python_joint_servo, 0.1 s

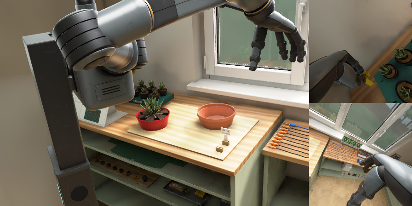R joints 87 146 -72 136 113 -60 12, 382 -448 1291, 0 0 -100, 100 0 0, 96, tips 17 -13 122, 29 106 123, 6 107 125, -18 107 121. L joints -9 89 -21 79 51 -30 40, 451 752 983, -9 26 -96, -89 -46 -5, 0, tips 17 -37 123, 24 -53 125, 6 -51 125, -13 -42 57. Torso joints 772. Base. Camera -189 -998 1520, 37 84 -39, 89 -44 -10
right.servo_j([1.516, 2.554, -1.253, 2.376, 1.967, -1.047, 0.211])
right.gripper.move(0.096)
right.move_thumb(0.017, -0.013, 0.122)
right.move_index(0.029, 0.106, 0.123)
right.move_middle(0.006, 0.107, 0.125)
right.move_ring(-0.018, 0.107, 0.121)
left.servo_j([-0.159, 1.556, -0.370, 1.381, 0.898, -0.527, 0.702])
left.gripper.move(0.000)
left.move_thumb(0.017, -0.037, 0.123)
left.move_index(0.024, -0.053, 0.125)
left.move_middle(0.006, -0.051, 0.125)
left.move_ring(-0.013, -0.042, 0.057)
torso.move(0.772)
base.move(0.000, 0.000, 0.000)

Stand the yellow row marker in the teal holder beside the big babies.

right.servo_j([1.515, 2.552, -1.253, 2.375, 1.966, -1.047, 0.212])
right.move_index(0.029, 0.106, 0.124)
left.servo_j([-0.012, 1.399, -0.449, 1.245, 0.800, -0.532, 0.650])
left.move_thumb(0.018, -0.049, 0.119)
left.move_index(0.023, -0.047, 0.123)
left.move_middle(0.006, -0.045, 0.122)
left.move_ring(-0.013, -0.041, 0.058)
